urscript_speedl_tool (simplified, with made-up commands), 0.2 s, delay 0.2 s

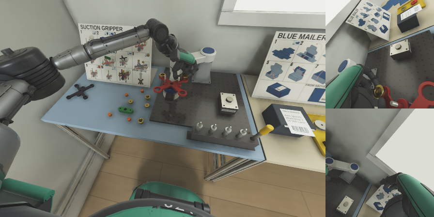R 289 -17 289, 1 100 0, 19 0 98, 96, tips 15 -12 123, 21 106 124, 4 106 125, -13 107 122, -28 104 102. L 82 337 420, 0 100 3, -95 1 -32, 13, tips 17 -28 106, 18 -67 108, 7 -45 63, -10 -43 56, -22 -42 51. Base. Head 11 45. Camera 481, -2 80 60, 100 3 0

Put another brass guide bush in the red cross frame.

right: speedl(in_tool([0.000, 0.000, 0.000, 0.00, 0.00, 0.00]), a=5)
right: rq_move(0)
right: set_thumb([0.000, 0.000, 0.000])
right: set_index([0.000, 0.000, 0.000])
right: set_middle([0.000, 0.000, 0.000])
right: set_ring([0.000, 0.000, 0.000])
right: set_little([0.000, 0.000, 0.000])
left: speedl(in_tool([-0.019, 0.034, -0.098, 0.01, 0.01, -0.02]), a=5)
left: rq_move(191)
left: set_thumb([-0.007, 0.034, 0.002])
left: set_index([-0.008, -0.038, 0.000])
left: set_middle([0.000, 0.004, 0.017])
left: set_ring([0.000, 0.008, 0.014])
left: set_little([-0.003, 0.001, 0.010])
set_base([0.000, 0.000, 0.00])
set_head([0.00, 0.00])
